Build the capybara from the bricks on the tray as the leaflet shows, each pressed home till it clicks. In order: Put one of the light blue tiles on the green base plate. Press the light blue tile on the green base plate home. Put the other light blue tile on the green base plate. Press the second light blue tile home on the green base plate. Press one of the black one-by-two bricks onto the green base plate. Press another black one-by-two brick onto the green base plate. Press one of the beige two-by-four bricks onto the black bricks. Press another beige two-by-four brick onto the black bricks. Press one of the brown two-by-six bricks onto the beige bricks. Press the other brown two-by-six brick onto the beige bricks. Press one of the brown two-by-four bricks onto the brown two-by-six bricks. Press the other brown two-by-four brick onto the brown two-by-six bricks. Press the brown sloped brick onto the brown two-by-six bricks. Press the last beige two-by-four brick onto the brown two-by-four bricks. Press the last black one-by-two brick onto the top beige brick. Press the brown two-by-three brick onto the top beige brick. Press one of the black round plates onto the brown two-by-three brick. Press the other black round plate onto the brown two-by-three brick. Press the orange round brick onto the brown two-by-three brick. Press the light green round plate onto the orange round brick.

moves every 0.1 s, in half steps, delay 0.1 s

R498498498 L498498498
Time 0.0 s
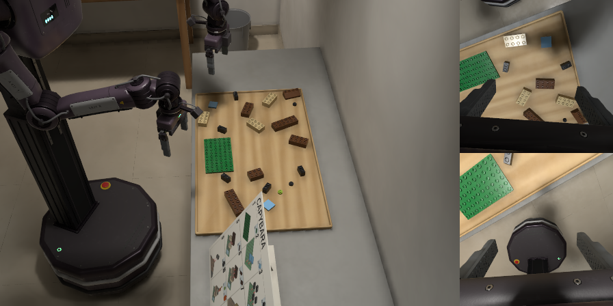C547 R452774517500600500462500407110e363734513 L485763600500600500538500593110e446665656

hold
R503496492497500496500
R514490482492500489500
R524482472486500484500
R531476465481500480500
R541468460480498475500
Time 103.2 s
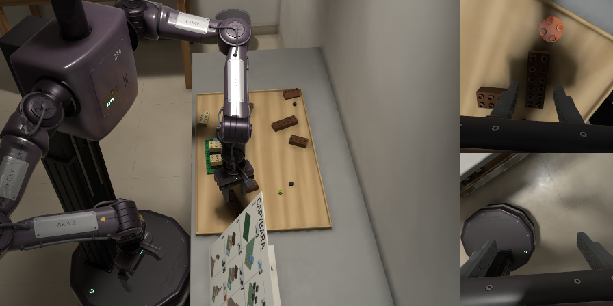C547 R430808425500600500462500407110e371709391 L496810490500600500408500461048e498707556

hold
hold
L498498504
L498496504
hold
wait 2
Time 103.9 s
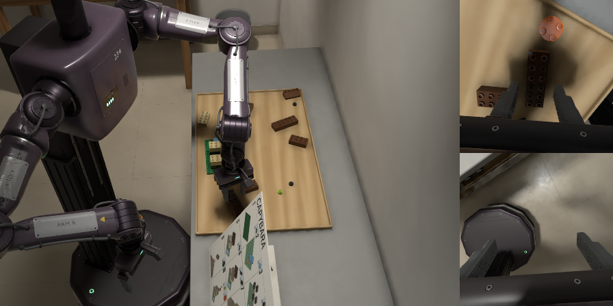C547 R430808425500600500462500407110e371709391 L496810490500600500408500461048e498706556

L500514504
L498528504
L498532502
L500528502
L498522504
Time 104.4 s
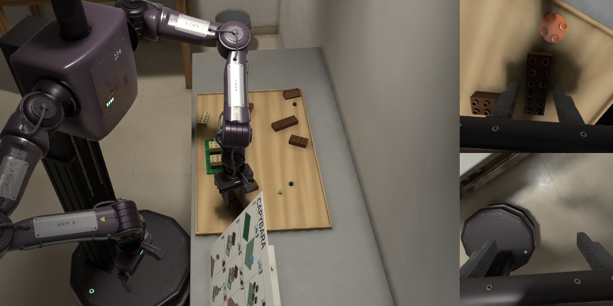C547 R430808424500600500462500407110e371709391 L496816491500600500408500461048e497710555

L500514502
hold
L498500502
L498498502500500500460
L498498502500500500460
L498498502500500500460
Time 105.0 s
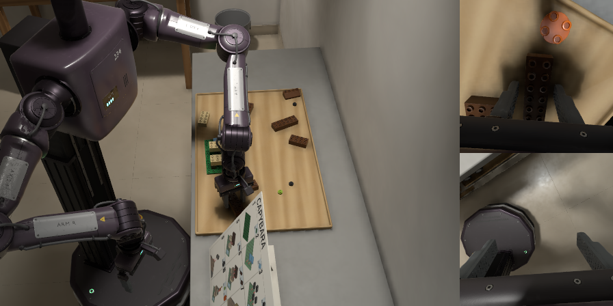C547 R430808425500600500462500407110e371709391 L496818491500600500408500461045e497711554

L500498502500500500460
L500498502500500500469
hold
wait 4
L498478506
L497454514
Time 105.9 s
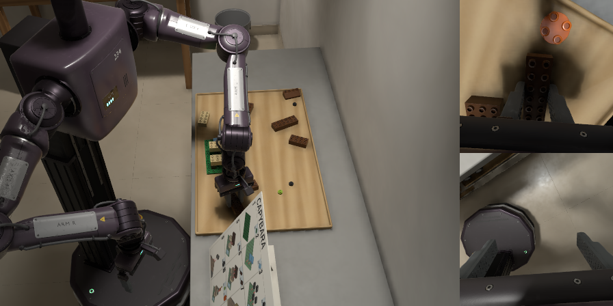C547 R430808424500600500462500407110e371709391 L496818491500600501408500461031e497710555

L492444542500504500500
L487444575500508500500
L484456597500514500500
L480472607500518500500
L480484609500520500500
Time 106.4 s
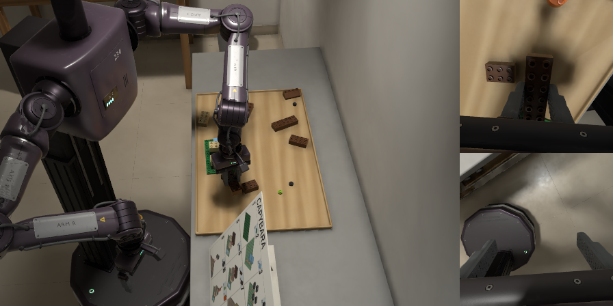C547 R430808425500600500462500407110e371709391 L493805508500600500405500469031e499701577

L480490607500522502500
L482494601500522502500e475480591
L483498593500520500500
L487498571500516500500
L490500548502512500500
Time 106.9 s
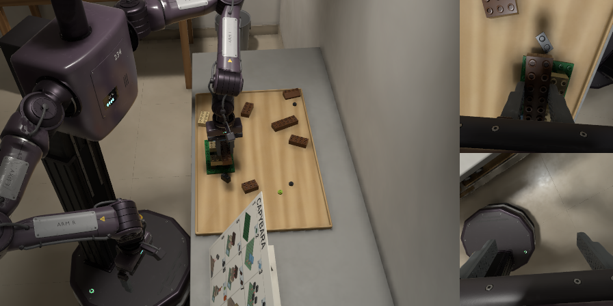C547 R430808425500600500462500407110e371709390 L489803535500600499401500488031e492697602

L495502526
L498500508
hold
hold
hold
